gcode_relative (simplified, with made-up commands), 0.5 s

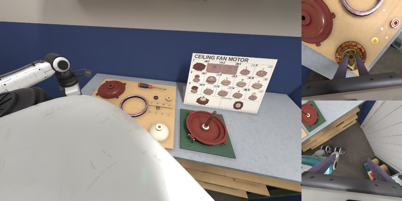R 272 -380 430, 0 0 -100, 0 -100 0, 128. L 112 585 68, -1 0 -100, -17 -99 0, 32. Base. Head 49 46. Camera 123 61 528, 45 53 -72, 76 -65 0

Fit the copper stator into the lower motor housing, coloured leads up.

T2 G91 G1 X-0.2 Y-0.8 Z-16.3 A0.3 B-0.2 C0.0 S67.6
